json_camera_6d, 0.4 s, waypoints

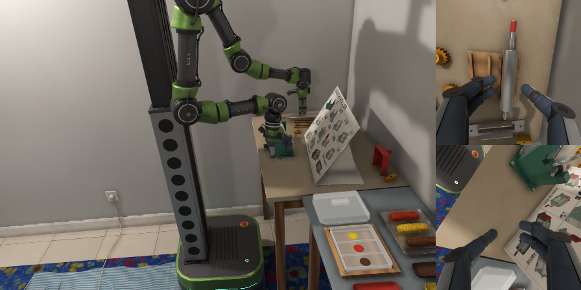R 275 30 1361, 45 63 64, 61 -74 29, 36, tips 0 -27 146, 12 26 146, -12 26 146. L 470 -197 1814, 13 82 55, 12 -56 82, 42, tips 0 30 145, 12 -29 147, -12 -29 146. Base. Camera 1659, -12 -86 -50
{"right": {"position": [0.275, 0.030, 1.361], "rotation": [-0.656, -0.257, 0.710, 0.609, -0.737, 0.295], "gripper": 0.036, "thumb": [0.000, -0.027, 0.146], "index": [0.012, 0.026, 0.146], "middle": [-0.012, 0.026, 0.146]}, "left": {"position": [0.470, -0.197, 1.814], "rotation": [-0.984, 0.038, 0.174, 0.123, -0.564, 0.816], "gripper": 0.042, "thumb": [0.000, 0.030, 0.145], "index": [0.012, -0.029, 0.147], "middle": [-0.012, -0.029, 0.146]}, "base": [0.000, 0.000, 0.000]}

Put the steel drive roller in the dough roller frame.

{"right": {"position": [0.275, 0.030, 1.361], "rotation": [-0.656, -0.257, 0.710, 0.608, -0.737, 0.295], "gripper": 0.036, "thumb": [0.000, -0.026, 0.146], "index": [0.012, 0.025, 0.146], "middle": [-0.012, 0.026, 0.146]}, "left": {"position": [0.473, -0.179, 1.827], "rotation": [-0.985, 0.041, 0.166, 0.113, -0.571, 0.813], "gripper": 0.031, "thumb": [0.000, 0.026, 0.144], "index": [0.012, -0.026, 0.146], "middle": [-0.012, -0.026, 0.145]}, "base": [0.000, 0.000, 0.000]}
